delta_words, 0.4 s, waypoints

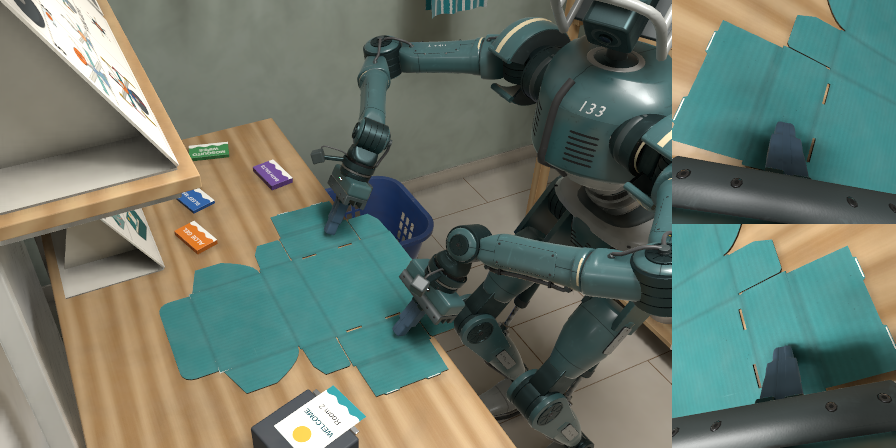R -25 961 1149, -40 86 -32, -30 21 93, 0. L 101 961 870, -50 86 -10, -49 -19 85, 0. Base. Camera 1840, -1 64 77, 100 2 0

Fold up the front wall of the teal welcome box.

R right 42 down 6 away 19 tipright 1 L right 45 down 6 away 19 tipright 1 open 1 B500500500
